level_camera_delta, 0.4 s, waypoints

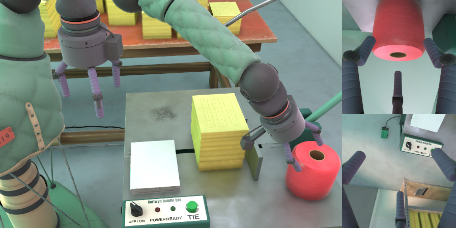R -151 388 536, 0 100 0, 65 0 76, 102. L 303 579 582, 54 84 5, -49 27 83, 80. Camera 705, -1 62 78, 100 1 0

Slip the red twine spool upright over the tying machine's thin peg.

R500500500500500500500 L507542500500500500500
